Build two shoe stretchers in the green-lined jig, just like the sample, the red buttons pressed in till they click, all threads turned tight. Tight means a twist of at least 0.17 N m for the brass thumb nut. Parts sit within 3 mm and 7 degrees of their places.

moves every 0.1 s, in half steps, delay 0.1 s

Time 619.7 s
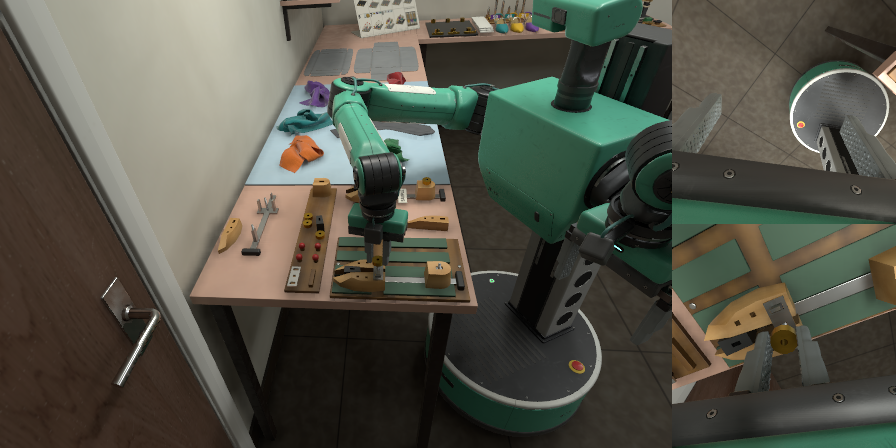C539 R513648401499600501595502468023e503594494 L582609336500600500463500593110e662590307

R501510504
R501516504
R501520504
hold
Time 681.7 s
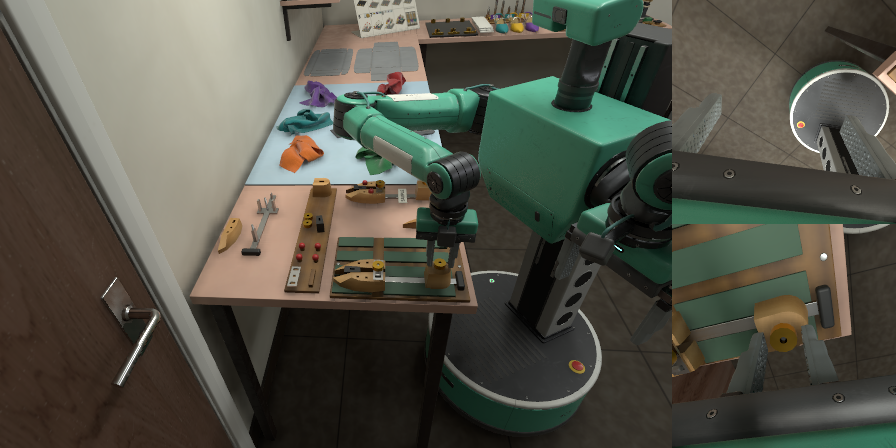C539 R545649398499600501599501489032e505599482 L582609336500600500463500593110e662590307

hold
hold
R501500503500516500500
R501500503500546500500e502488501
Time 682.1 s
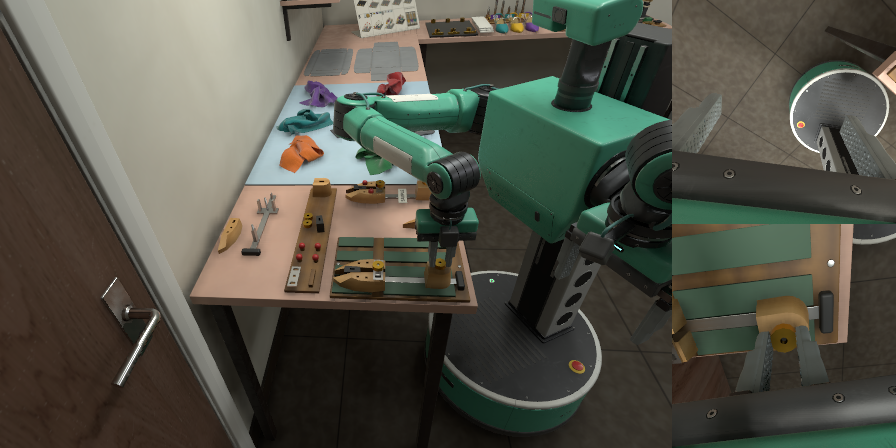C539 R545649398499600501600501495022e505600482 L582609336500600500463500593110e662590307

R501502503500578500500
R501502503500602500500
R501504503500614500500
R501504503499618502500
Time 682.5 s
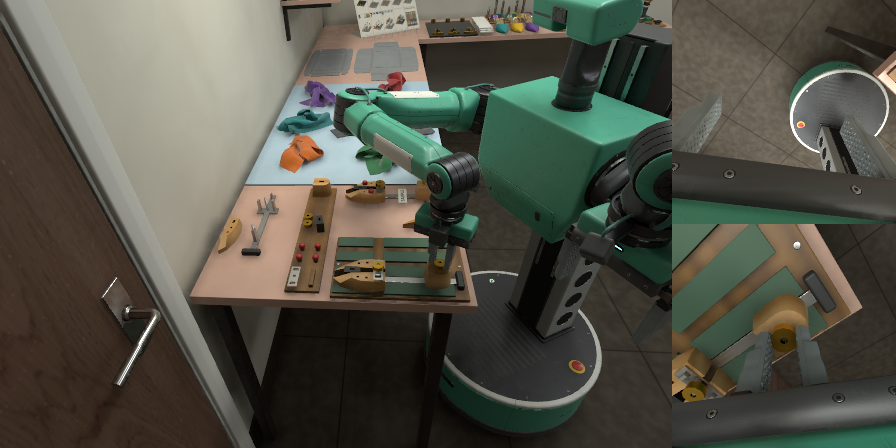C539 R545649398499600501578502437022e506597482 L582609336500600500463500593110e662590307

R501504503499620502500e506476502
R501502503498620499500
R501502503498620499500
R501502503500620500500e508472500
